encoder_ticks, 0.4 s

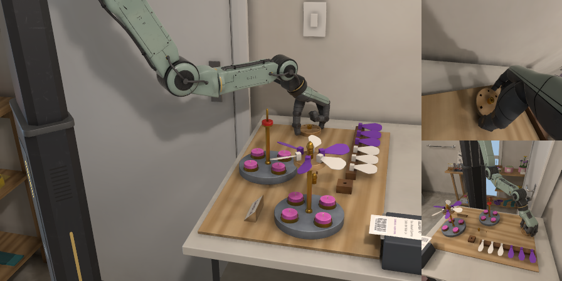R joints 2 21 69 1 -54 -2, 719 3 879, -2 0 -100, 100 0 -2, 51, tips 20 7 149, 20 101 150, 8 53 89, -14 48 80. Torso joints 801. Base. Camera -270 -1365 1622, 38 83 -42, 90 -44 -6
2068,2286,2832,2063,1434,2020,51,20,7,149,20,101,150,8,53,89,-14,48,80,801,0,0,2048

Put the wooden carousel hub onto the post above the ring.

2068,2282,2856,2062,1413,2021,33,20,22,148,20,89,149,8,53,85,-14,49,76,801,0,0,2048
